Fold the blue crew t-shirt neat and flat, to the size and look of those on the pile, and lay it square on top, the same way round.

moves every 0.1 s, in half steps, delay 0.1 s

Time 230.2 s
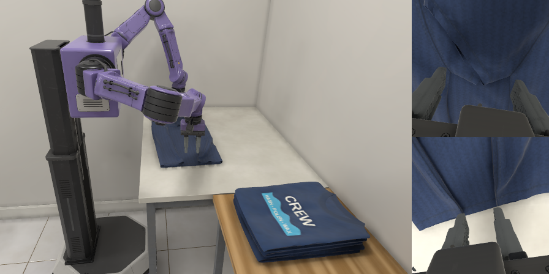C526 R494645512500600500600500508036e475567433 L472647609500600500600500508090e440517627

R484490507500512500500 L524488496500512500500
R479484509500516500500 L534482495500516500500e491512528
R476484512500518500500 L538482496500518500493e492514530
R474484514500520500500 L540480495499520499500e494514525
R471484516500522500500 L541480494499522499496
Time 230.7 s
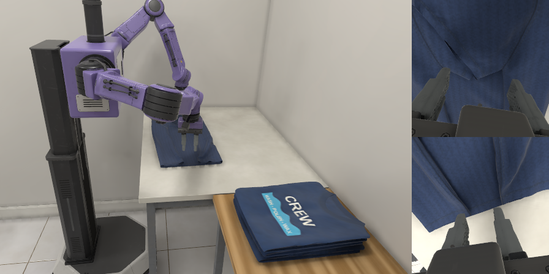C526 R490643514500600500600500499036e475565434 L477645608500600501600500499080e438519632

R471484519500524500500 L543480490500524500500
R468484522500526500500 L545480490500524500494
R467486526500526500500 L547480488500526500500
R468486531500528500500 L548482487500528500495
R467486535500530500500e518492533 L548482484500530500500
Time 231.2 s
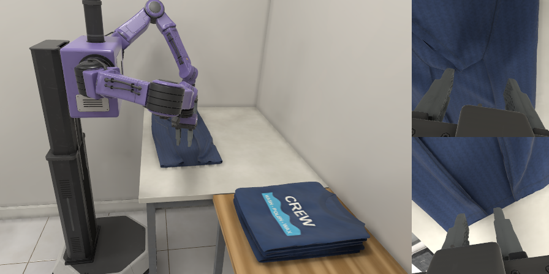C526 R484639518500600500598500482036e478562438 L486640606500600500598500482065e440521633

R468486539500530500500 L548484481500532500494
R468488542500532500500 L547486480500532500500e517524503
R467490546500532500500 L546488478500532500495
R468494550501532501500 L544490477500532500500
R469496552501532501500 L543492475499532499495
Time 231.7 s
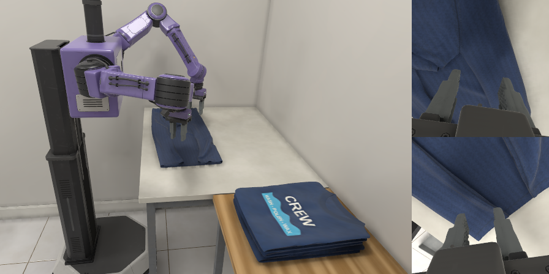C526 R477637526501600500592499460036e482560447 L496637602500600500592500460054e443526633

R474498553501530501500e520492558 L539496474499530499500
R476500553500530500497e519494563 L534498472499530499496
R478500555500528500497e517496561 L530500474500528500500
R479502553500528500500e514498561 L527502474500526500496
R481502552500526500500 L526502475500524500500
